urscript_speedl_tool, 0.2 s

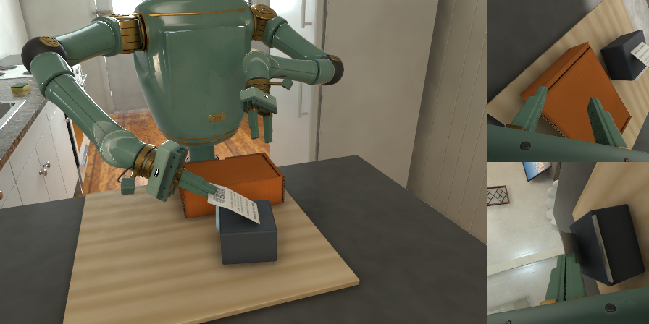R -77 365 662, 89 35 -28, -36 93 1, 0. L 39 363 954, 4 80 -60, -59 -47 -66, 55. Base. Camera 509, -1 42 91, 100 3 0

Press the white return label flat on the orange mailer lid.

speedl(in_tool([-0.070, -0.056, -0.059, 0.18, -0.11, -0.02]), a=5) # right
rq_move(255) # right
speedl(in_tool([0.010, 0.039, 0.018, -0.43, -0.06, 1.03]), a=5) # left
rq_move(127) # left
set_base([0.000, 0.000, 0.00])
